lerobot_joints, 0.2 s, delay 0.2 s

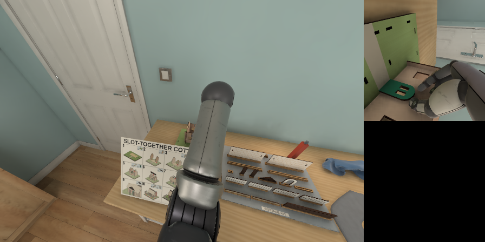R joints 3 126 80 110 111 -47 147, 115 -612 86, -2 -63 -78, 100 -1 -2, 7, tips 12 25 104, 13 53 105, 5 36 62, -8 34 55. Torso joints 793. Base. Head -75 40. Camera 72 -85 676, 20 -74 -64, -96 -27 0
{"j1.pos": 3.2, "j2.pos": 125.7, "j3.pos": 80.1, "j4.pos": 109.6, "j5.pos": 111.4, "j6.pos": -47.3, "j7.pos": 147.3, "grip.pos": 9, "thumb_x.pos": 12.5, "thumb_y.pos": 25.1, "thumb_z.pos": 104.3, "index_x.pos": 12.7, "index_y.pos": 53.3, "index_z.pos": 105.1, "middle_x.pos": 4.8, "middle_y.pos": 36.3, "middle_z.pos": 61.8, "ring_x.pos": -8.1, "ring_y.pos": 33.8, "ring_z.pos": 55.2, "t1.pos": 793.0, "forward.pos": 0.0, "left.pos": 0.0, "turn_left.pos": 0.0, "pan.pos": -74.5, "tilt.pos": 40.0}

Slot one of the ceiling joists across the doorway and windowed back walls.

{"j1.pos": 3.2, "j2.pos": 125.9, "j3.pos": 80.1, "j4.pos": 109.7, "j5.pos": 111.3, "j6.pos": -47.2, "j7.pos": 147.5, "grip.pos": 0, "thumb_x.pos": 12.6, "thumb_y.pos": 26.1, "thumb_z.pos": 104.0, "index_x.pos": 13.0, "index_y.pos": 49.9, "index_z.pos": 105.1, "middle_x.pos": 4.8, "middle_y.pos": 36.4, "middle_z.pos": 62.8, "ring_x.pos": -8.1, "ring_y.pos": 33.8, "ring_z.pos": 56.2, "t1.pos": 793.0, "forward.pos": -0.1, "left.pos": 0.0, "turn_left.pos": 0.0, "pan.pos": -74.4, "tilt.pos": 40.0}
